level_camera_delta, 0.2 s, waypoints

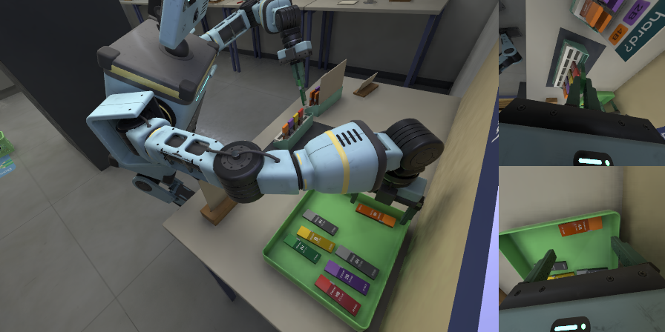R 249 508 306, 0 100 0, 80 0 -60, 103. L 135 408 801, 16 88 -45, 85 -36 -40, 8. Base. Camera 582, -10 72 69, 99 13 0

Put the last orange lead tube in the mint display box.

R501501499500500500500 L499529491507508494498
